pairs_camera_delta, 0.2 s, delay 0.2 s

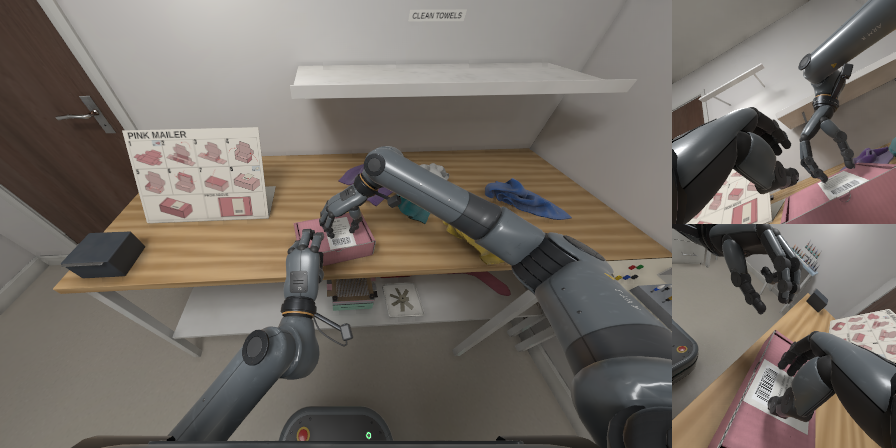R 16 18 632, 0 69 72, -99 12 -11, 43, tips 16 17 123, 26 76 125, 6 77 125, -15 76 121. L -42 54 523, 13 -33 93, 11 94 32, 30, tips 17 -23 124, 26 -70 125, 6 -70 125, -13 -40 66. Base. Head 0 46. Camera 564, 0 -70 -72

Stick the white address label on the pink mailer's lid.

R: position x=+2 y=+22 z=+12 rotation rx=-0.3 ry=-0.1 rz=-0.1 grip=-1 thumb thumb_x=+0 thumb_y=+0 thumb_z=+0 index index_x=+0 index_y=+0 index_z=+0 middle middle_x=+0 middle_y=+0 middle_z=-1 ring ring_x=+0 ring_y=+0 ring_z=+0 | L: position x=+0 y=+0 z=+1 rotation rx=-0.1 ry=+0.0 rz=+0.0 grip=-1 thumb thumb_x=+0 thumb_y=+0 thumb_z=+0 index index_x=+0 index_y=+0 index_z=+0 middle middle_x=+0 middle_y=+0 middle_z=+0 ring ring_x=+0 ring_y=+0 ring_z=+0 | base forward=+0 left=+0 turn_left=+0.0 | head pan=-0.1 tilt=+0.0
